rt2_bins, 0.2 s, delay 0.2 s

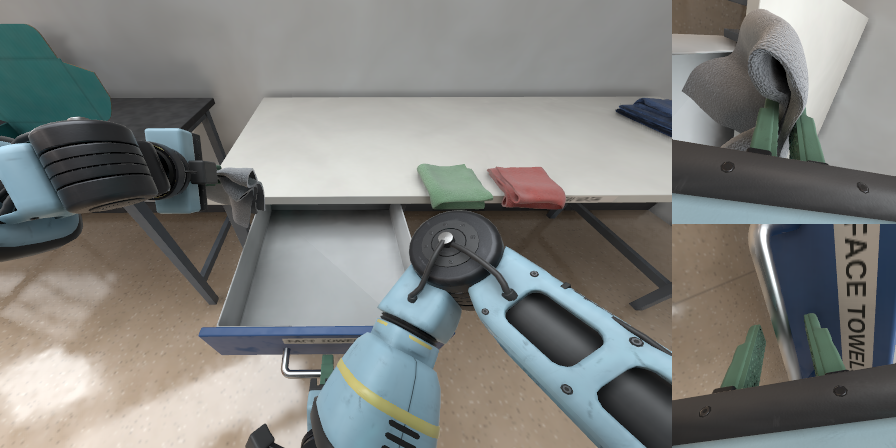R 329 15 694, 78 1 -62, 62 1 78, 38. L 593 225 943, 82 1 -57, 57 1 82, 11. Base. Head 0 46. Camera 232 0 1183, 70 0 -72, 0 -100 0

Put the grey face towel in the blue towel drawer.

0 120 127 135 128 138 128 167 128 128 128 128 128 128 243 128 128 128 128 128
